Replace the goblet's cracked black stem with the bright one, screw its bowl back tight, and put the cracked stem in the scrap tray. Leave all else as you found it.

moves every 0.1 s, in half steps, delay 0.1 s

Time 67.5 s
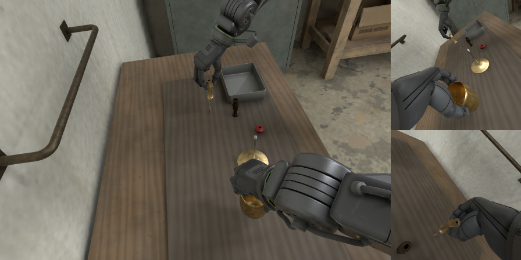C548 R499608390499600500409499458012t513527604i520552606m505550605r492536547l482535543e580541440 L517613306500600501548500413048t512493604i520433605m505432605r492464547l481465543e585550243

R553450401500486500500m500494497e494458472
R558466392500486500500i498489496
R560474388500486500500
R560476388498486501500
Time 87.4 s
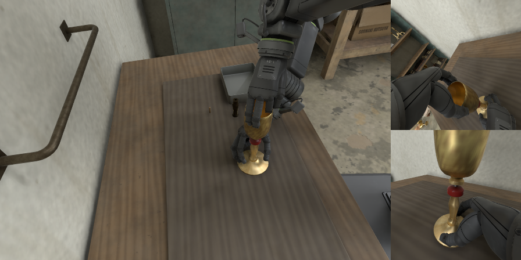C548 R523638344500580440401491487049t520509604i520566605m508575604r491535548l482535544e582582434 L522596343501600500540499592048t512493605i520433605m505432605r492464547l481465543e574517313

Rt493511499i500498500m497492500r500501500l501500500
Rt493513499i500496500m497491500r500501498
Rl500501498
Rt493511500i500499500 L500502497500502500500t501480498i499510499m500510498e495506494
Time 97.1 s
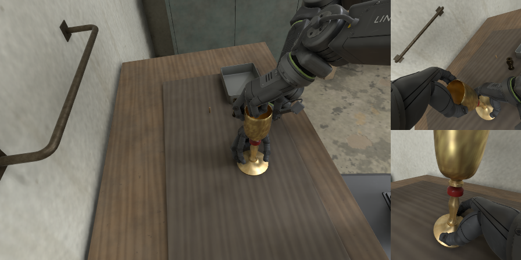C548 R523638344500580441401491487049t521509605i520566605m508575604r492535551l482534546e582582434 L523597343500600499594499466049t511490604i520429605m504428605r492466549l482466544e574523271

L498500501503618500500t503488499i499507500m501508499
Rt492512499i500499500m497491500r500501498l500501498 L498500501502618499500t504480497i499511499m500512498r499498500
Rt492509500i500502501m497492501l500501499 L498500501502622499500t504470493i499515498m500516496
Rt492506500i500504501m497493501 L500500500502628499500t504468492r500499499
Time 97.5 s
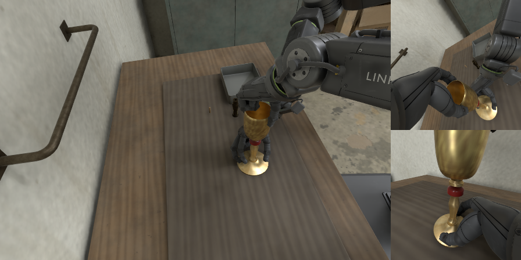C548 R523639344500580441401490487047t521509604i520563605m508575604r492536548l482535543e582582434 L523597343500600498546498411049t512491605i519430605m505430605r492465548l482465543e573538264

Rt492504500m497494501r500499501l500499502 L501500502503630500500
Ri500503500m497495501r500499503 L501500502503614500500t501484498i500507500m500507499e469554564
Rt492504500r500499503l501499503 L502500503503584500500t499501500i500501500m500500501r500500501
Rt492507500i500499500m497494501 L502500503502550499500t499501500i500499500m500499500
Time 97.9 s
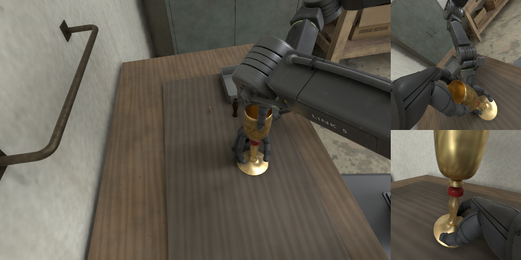C548 R523639344500580441401490487050t521509604i520567605m508575604r492535550l482534545e582582434 L523597343499600500475500403049t514492605i520430605m504430605r492464547l482465543e568549272

Rt492511500i500497500m497492501r500500499l501500500
Rt493514498i500495499m497490500l500501498
Rr500500498
Rt492511499i500499500m497491500r500501498l500500498
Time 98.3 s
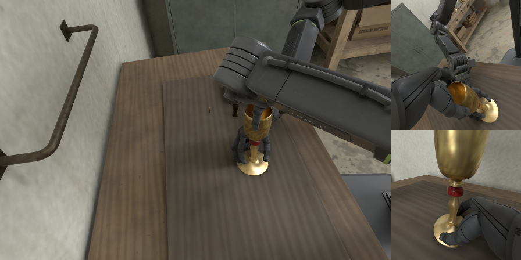C548 R523639344500580441401490487047t521510604i520564605m508575604r492535550l482534545e583582434 L523597343500600501461501408053t514495605i520429605m504429605r492464548l482465543e567550275

Rt492508500i500502501m497492501l500500499 Lt498496500
Rt492505500i500504501m497493501 L500502500498492501500t498499500i500497500m500497500
Rt492504500m497494501r500500501l500500501 L500502500498476501500
Rt492503500i500503500r500499502l500499502 L500502500500448500500t498502500i500495500m500495500r500501501l500500501e517482457
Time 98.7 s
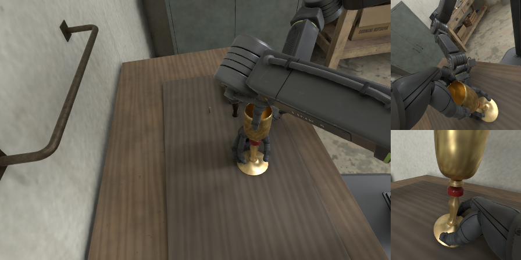C548 R523639344500580440401490487049t521509604i520566606m508575604r492536548l482534544e583582434 L523597343500600500466500406056t513496605i520427605m504427605r492464548l482465543e567550273

Rm497495501r500499503l501499503 L499500498500414500500r500501504
Rt492505500i500500499m497494501 L499500498500388500500t499501500m501498500l500502504
Rt492509500i500498500m497492501l500500501 L499500498501378502500t500501500r500500503l500501503e531420458
Rt493513499i500495500m497490501r500501499l500501499 L500498500503378500500t501500500r500500503
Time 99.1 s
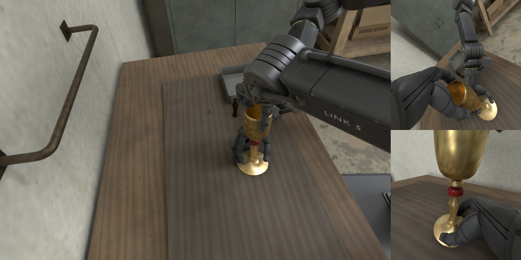C548 R523639344500580440401490487049t521509604i520567605m508575604r492535551l482533546e582582434 L523598343500600498516498401060t512497605i520424605m505424605r492465552l482466546e570545266

Rt493514499i500496500m497490500r500500498l500500498 L500498500503384500500r500500502l500500501
Rt492512499m497490500r500500498l500501498 L500498500503388500500l500500501e509426531
Rt492508500i500501500m497492501r500500498 L500500500503384500500r500500501l500500501
Rt492506500i500503500l500501499 L497500500503374500500r500501502l501501502
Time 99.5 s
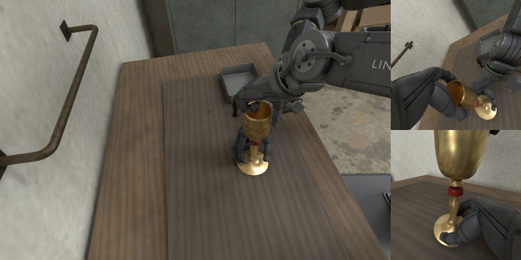C548 R523639344500580440401490487047t521510604i520563605m508575604r492535549l482534545e582582434 L524598343501600498577498436060t513497605i520424605m505424605r492465554l482467548e574528266

Rt492505500i500504500m497493501 L496498501502366503500l501501502e480478579
Rt492504500m497494501r500500501l501500501 L496498501500364503500l500500501e479478600
Rr500500502l501499502 L497500500500362503500l500500501e482476620
Rt492506500i500499500m497493501 L499500498498362501500t500499500i500502500m500502500e489478630
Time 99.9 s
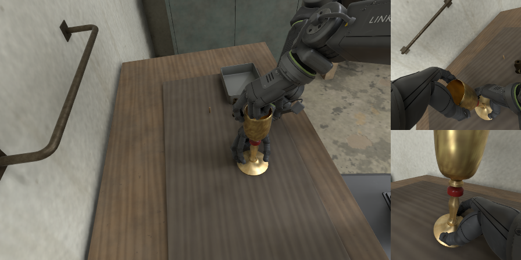C548 R523639344500580440401490487049t521509605i520567605m508575604r492535549l482535544e582582434 L523598343501600501599499510061t513497605i520424605m505424605r492466556l482467550e572524278

Rt492510499i500498500m497491500l500499500 L502500499497364500500t500495500i500503500m500503500r500500499e503472644
Rt492512499i500497500r499501498l500501499 L502500499497370500500t500499500i500501500m500501500e512476647
Rt492511499l500500498 L501498502497396500500t500499500m500501500e517484623
Rt492509500i500499500m497492501l500501498 L500498503500428500500t500492500i500505500m500505500l500500499e515494585
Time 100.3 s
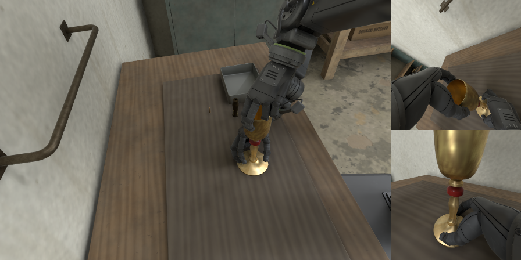C548 R523639344500580440401490487047t521510604i520564605m508575604r491536549l482534545e582582434 L523598343499600500555501583056t513495605i520426605m505426605r492466555l482467550e572518306

Rt492507500i500502500m497493501r500500499 L501500502500474500500t500499500i500501500m500501500l501500500
Rt492505500l500501500 L502502499500514500500t500496500i500505500m500504500r500500501e499500488
Rt492504500i500503500m497494501r500499501l500499502 L500502497499560498500t501491499m500505499r499500500
Rr500499502 L499500498500596497500t501479497i499511499m500511498r500500498l500500498e496488417
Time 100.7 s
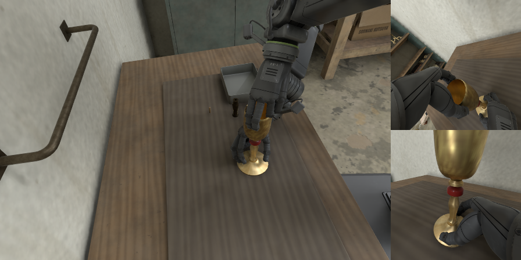C548 R523639344500580440401490487048t521510605i520566605m508575604r491536548l482535544e582582434 L523598343499600500550501586051t513492605i520428605m505428605r492466555l483467550e573517310

Rt492506500i501500500m497493501 L500500500500620497500t502470494i499515499m500515497e492504382
Rt492509499i500498500m497491500 L500500500502630499500r500500497e491522361
Rt492512499i500496500m497490500r500501499l501501499 L500500500503634500500i499517498m500516496l501500498
Rt492511499i499497500r500501498 L501500502503634500500t503475494i499516498m500515497r500500498
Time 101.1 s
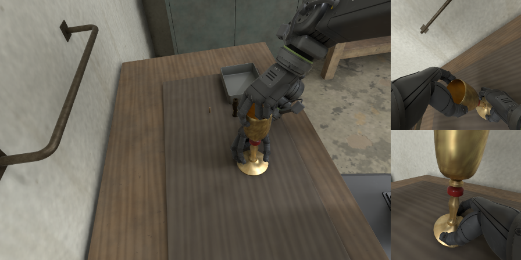C548 R523639344500580441401490487048t521509604i520565605m508575604r491535550l482534545e582582434 L523598343500600500598500521048t511490605i520429605m505429605r492466552l482467548e572519286

Rt492510499i500499500m497491501l500501498 L501500502500634500500t503478496i499513499m500512498r500500498l501500498e512542385
Rt492507500i500502500m497493501 L501502502500634500500t503483497i499510499m500510498r500500498l500500498
Rt492506500i500503500 L501502502502628499500t504487499i500508500m500508499r500500498l500500498
Rt492504500i500503500m497494501r500500501l501499501 L500500503502618499500t504490499i500507500m500507499r500500498l500500498
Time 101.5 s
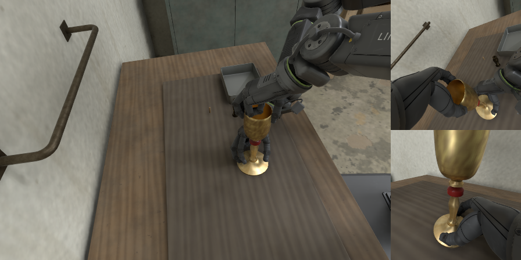C548 R523638344500580441401490487048t521509604i520565605m508575604r491536548l482535543e582582434 L523598343500600499587499451049t510490604i519429605m505429605r492467550l483467546e574524271

Rr500499502l501499502 L500500503502614499500t504492500i500506500m500506500r500499498l500499498
Rt492507500i500499500m497494501 L500500503502618499500t504490499m501507499
Rt492511499i500497500m497492501 L501500502502624499500t504483498i500508499m501508499
Rt493513499m497491501r500501499l500501499 L503500500503630498500t504474495i499512499m501512498r499499499l500499500
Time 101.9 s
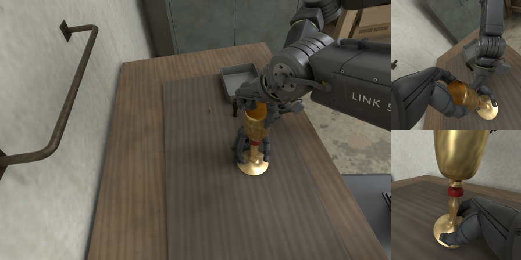C548 R523638344500580441401490487049t521509604i520566605m508574604r492535550l482534545e582582434 L523598343499600498525498403049t512492605i520430605m505430605r492466548l482466543e572541264

Rt492512499r500501498 L504500502503622498500t502481498i499509500m500508499r500499500
Rt492510500i500501500m497492501l500501498 L505500504503592498500t500496500i500502500m500502500r500500501
Rt492507500i500502500m497493501 L505500504500554497500t500501500i501500500m499500500r500501500l500501500
Rt492505500m497494501l501500500 L504500502499508498500t500501500i500499500m500499500e495494514
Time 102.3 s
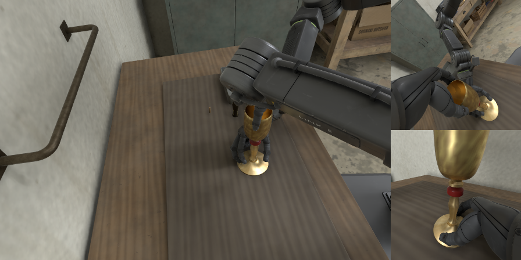C548 R523638344500580440401490487048t521509605i520565605m508575604r492536548l482535543e582582434 L523598343499600501466500406051t512494605i520430605m504430605r492466548l482466544e567551273

Ri500502500r500499501l500499502 L503500500497468500500
Rr500499502 L500500500497426500500t500499500i500498500m501498500
Rt492507500i500499500m497493501 L499502498500396500500t501502500i500495500m500495500e528452441
Rt492511499i500497500m497491500r500501500 L499502498500380500500t502503500
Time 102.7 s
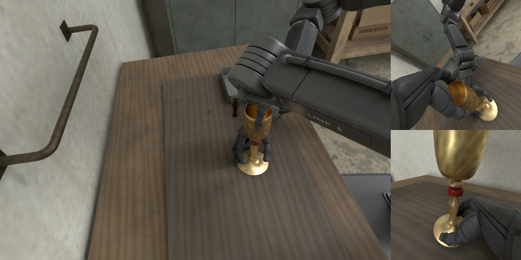C548 R523638344500580441401490487049t521509605i520567605m508575604r492535550l482534545e582582435 L523598343500600498501498400055t511495604i520427605m505428605r492466548l482467543e570546267

Rt493514499i500496500m497490500r500501498l501501499 L500500500503376500500r500500501l501500501
Rt493513499l501501498 L501500502504382502500t501501500m500498500r500501502l501500503
Rt492510499i500501500m497491500 L503498500503388500500m501499500r500500504e514416525
Rt492507500m497492501l500500499 L502500499503386500500l500500504
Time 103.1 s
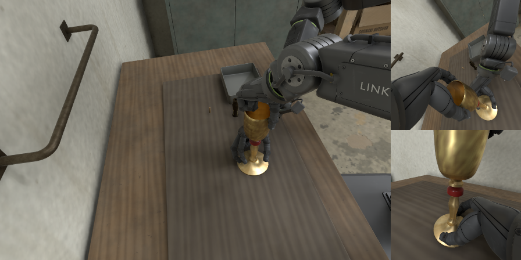C548 R523639344500580440401490487047t521510605i520563605m508575604r492536548l482535544e582582434 L523598343500600499561499421061t512498605i520424605m504424605r492467550l482467545e574533264

Rt492505500i500503500m497493501 L497500500501376502500r500500502
Rt492504500i500503500m497494501r500499501l500499501 L496498501500368503500r500500502l500500503
Rt492503500r500499502l500499502 L496498501500364503500e478480593
Rt492505500r500499503l500499503 L497498500500364503500r500500502e480478611
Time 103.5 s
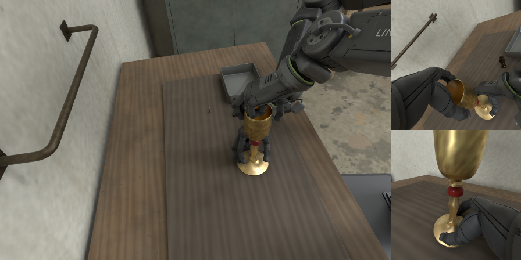C548 R523638344500580440401490487049t521509605i520567605m508575604r492535549l482534544e582582434 L523598343501600500600499494061t513498604i520424605m505424605r492467553l482467549e572524276

Rt492508500i500498500m497492501r500500502l500500501 L499500498498364501500e486478627
Rt492512499i500496500m497491500r500501499l500501499 L499500498498364501500t500497500i500501500m500501500r500500502e497474641
Rt492513499m497490500 L502500499497366500500t500487500i500505500m500506499r500499500l500500499e512472650
Rr500500498l500501498 L501498502498386501500t500495500i500504500m500505500r500500501l500500501e516482632
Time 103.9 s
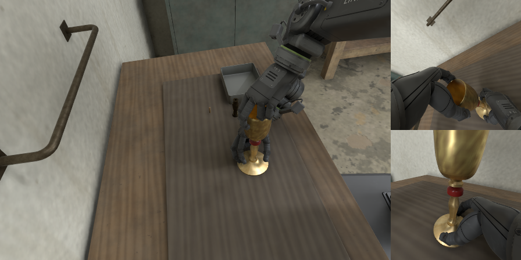C548 R523639344500580440401490487047t521510605i520564605m508575604r492535549l482534545e582582434 L523598343500600500572500569055t513494605i519426605m505426605r492467555l482467550e571519299

Rt492509499i500501500m497492500r500501498 L501498502500418500500t500500499i501500500m500501500e516490596
Rt492507500i500502500m497493501 L500498500500460500500t502493500i500503500m500502500r499500500l501500500
Rt492505500i500503500r499500500l501500501 L500500500499502498500t502480498i499509500m500508499r500500498l500500498e500502503
Rt492504500i500503500m497494501r500499502l501499502 L502500499499546498500t502470495i499514499m500514498l501500498e496496462
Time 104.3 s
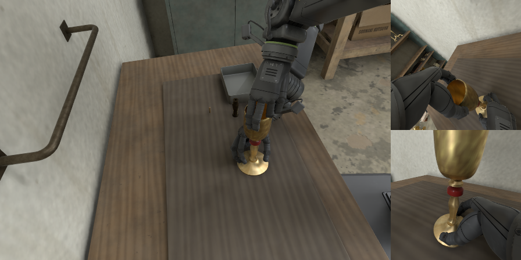C548 R523639344500580440401490487048t521510605i520565605m508575604r492536548l481535543e582582434 L523598343499600500544500590051t512492604i520427606m505428605r491467555l482467550e573518311

Rt491503500r500499503 L500502497499584498500i499514499m500514497r500500497l501500498
Rt492505500i500501500l500499502 L500502497500614497500t502470493i499518498m500517497l501500498e495494395
Rt492508500i500498500m497492501l500500501 L499502498502628499500i499517498r500500498e490518366
Rt492511499i500496500m497490500r500500499l500500499 L500502500502634499500t501472493i499516498m500516497r500500498l500500498
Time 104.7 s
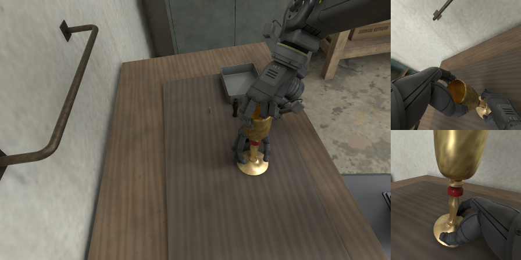C548 R523639344500580440401490487049t521510605i520567605m509575604r492535551l482534546e582582434 L523598343500600499588500547048t513490605i520429605m505429605r492467552l483467547e572517294

Rt492512499r500500498 L500502500503636500500t501475494i499514498m500514497r500500498l500500498
Rt492511499l500501498 L501502502500636500500t501480496i499511499m500511498r500500498e512542377
Rt492509499i500501500m497492500r500501498 L501502502502636499500t502485498i499508500m500508499r500500498l500500498
Rt492506500i500503500m497493501 L500502500502630499500t503489499i499506500m500506499r500499498
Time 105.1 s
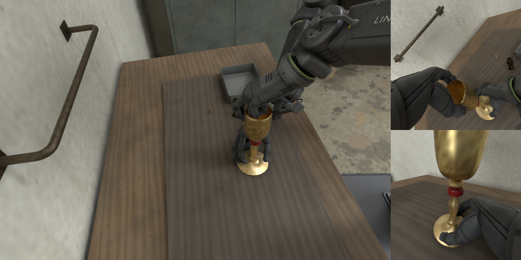C548 R523639344500580441401490487047t521510605i520563605m508575604r492535549l482534544e582582434 L523598343500600499597499476049t510490604i520429605m505428605r492467550l482467545e573521277

Rt492505500m497494501r499500500 L500500500503622500500t504492500i499504500m500505500l500499498
Rt492504500i500503500r500499502l501499501 L498500501503614500500t503494500l500499499
Rr500499503l501499502 L498502501500616500500t503489499i499506500m500507499r500499500
Rt492507500i500499500m497493501 L498500501500622500500t503481497i500509499m500510498r500498500
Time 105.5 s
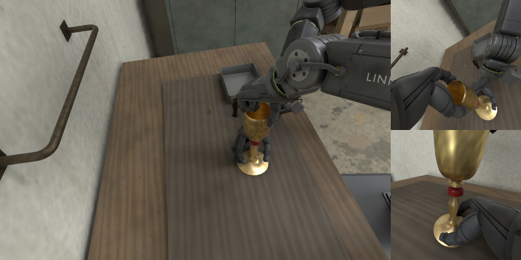C548 R523639344500580441401491487049t521509604i520567605m508575604r492535549l482534544e582582434 L523598343500600499555499417050t512492604i520429605m505429605r492466548l482466543e574531265

Rt492511499i500497500m497491501r500501500 L500500500502628499500t503470494i499513499m500513497
Rt492513499i500496500r500501498l500501499 L501500502503628498500t501474496i499511499m500511498
Rt492512499l500500498 L502500503503602498500t500491500i499504500m500504500r500501500e470542569
Rt492510500i500500499m497492501r500500498l500500498 L502500503502570499500t499501500i500499500m500499500
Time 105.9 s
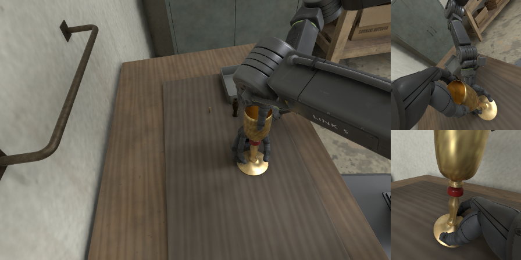C548 R523639344500580441401490487047t521509604i520564605m508575604r492536549l482534545e582582434 L523598343500600500476500403049t513492605i519430605m504430605r492464548l482466543e568549271

Rt492507500i500502500m497493501l500501499 L502500503500536500500
Rt492505500i500503500 Lt500499500
Rt491504500i500503501m497494501r500500501l500500501 L500502500
Ri500502500r500499502l500499502 Lt499497500
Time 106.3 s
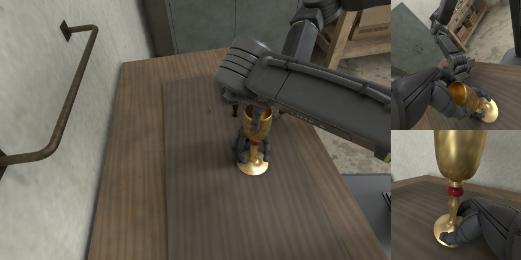C548 R523639344500580441401490487048t521510605i520566605m508575604r492535548l482535544e582582435 L523598343500600500461501408053t513496605i520430605m504429605r492465548l482466543e567550274

Rt492506500m497493501 Lt499496500
Rt492509499i500498499m497492500 Lt499499500i500497500m500497500
Rt492512499i500496500m497491500r500501499l501500499 L500502500500486500500
Rm497490500r500501498 L498502501500466500500t499500500i500497500m500497500
Rt492511499m497491500l500501498 L499500498500432500500t498501500i500497500m500497500
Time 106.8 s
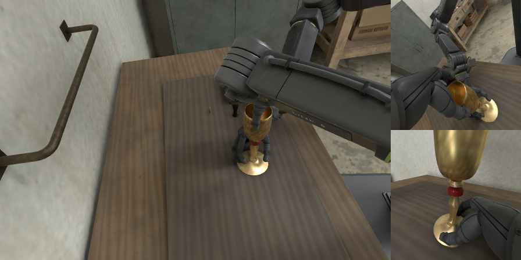C548 R523639344500580440401490487047t522510604i520564605m509575604r492535549l482534545e582582435 L523598343500600500469500405057t513496604i520427605m504426605r492465548l482466543e567550273

Rt492509499i500501500r499501498 L499500498498402501500t499501500e530458437
Rt492506500i500503500m497493501r500500499 L499500498501382502500t500501500
Rt491504500i500504500m497494501r500500501l500500501 L500500500501374502500r500501503l500500501e533394474
Rt491503500r500499502l501499502 L500500500504380502500m501500500l500501504e530370512
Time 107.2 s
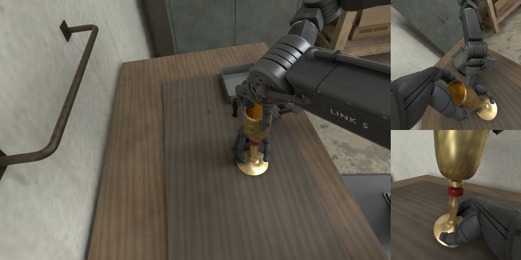C548 R523639344500580441401490487048t521510604i520565605m508575604r492536548l482535543e582582435 L523598343500600498524498403060t512497604i520425605m504424605r492465548l482466543e571544265

Rr500499503l501499503 L502498499503388500500t501500500e522382539
Rt492507500i500499500m497493501 L502500499502390499500r500500502e507438535
Rt492511499i500497500m497491501r500501500l500500499 L499500498502382499500e491484537
Rt492512499i500496500m497490500r500501498 L494498499502370503500r500500502l500500501
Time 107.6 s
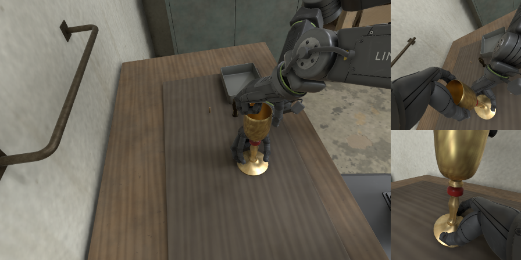C548 R523639344500580440401490487049t522510604i520567605m509575604r492535551l482534546e582582434 L524598343501600498581498441060t513497604i520424605m505424605r492466552l482467547e575525268

Rt492511499i500498500 L494498499501364504500l500500501
Rt492509500m497491501r500501498l500501498 L496498501500362503500r500500502l500500501e479482604
Rt492506500i500502500m497493501r500500499l500501499 L498500501498362501500r500500503l501500502e483482619
Rt492505500i500503500 L500500500498364501500t500499500m500501500e495472638
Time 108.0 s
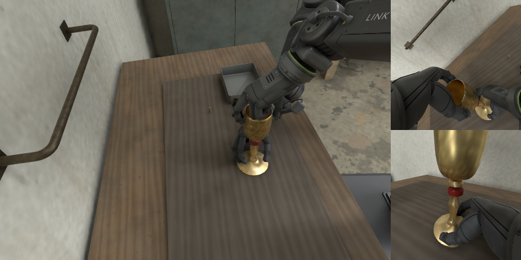C548 R523639344500580441401490487047t522510604i520564605m509575604r492536548l482535544e582582435 L523598343500600500598499519060t513497604i520424605m505424605r492466554l482467548e572524280

Rt491503500i500503500m497494501r500499502l500499502 L502500499497366500500t500490500i500505500m500505500r499500500e508470648
L502498499498378501500t500497500i500503500m500503500r499500500e516478639
Rt492505500r500499503l501499502 L501498502498408501500t500495500i500503500m500503500e516490606
Rt492509500i500498500m497492501r500500501 L501498502500446500500t501485499i500507500m500507499r500500498l500500499
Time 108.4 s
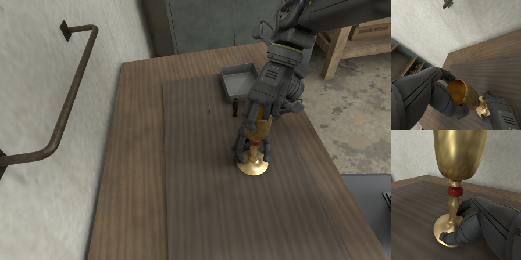C548 R523639344500580440401490487049t522510604i520567605m509575604r492535550l482534545e582582434 L523598343499600500556500583053t512493605i520427605m505427605r491466555l482467550e572519303

Rt492511499i500497500m497490500r500501499l500501499 L500500500500490497500t502473496i499512499m500512498l500500498
Rt492512499i500497500r500500498 L500502497500532497500t503472494i499514499m500514497r500500497e499496476
Rt492510499m497491500r500500498l500500498 L499502498499574498500t503470493i499517498m500517497l501500498e499488440
Rt492508500i500501500m497492501r499500498l500500498 L499502498500606500500t503471493r500500498l501500498e498490406
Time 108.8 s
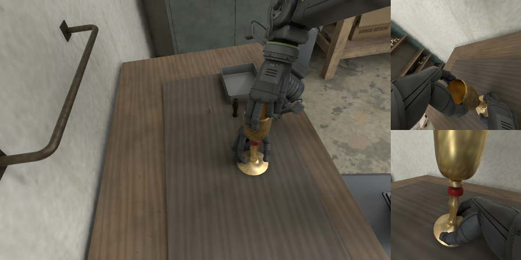C548 R523639344500580440401490487047t522510605i520564605m509576604r492535549l482535544e582583434 L523598343500600499560500580048t513490605i520429605m505429605r491467552l482467548e573517306

Rt491505500i500502500m497493501l500500499 L500502500502626499500t502473494i499516498m500515497r500500498e491512371
Rt491504500i500503500r500500501l500500501 L500502500502634499500t502477496i499512499m500512498r500500498l500500498
Rt491503500l501500502 L498500501502634499500t502484498i499509500m500509499r500500498
Rt491504500r500500503l501499502 L501502502500634500500t502489499i499507500m500507499r500500498l500500498e509540374
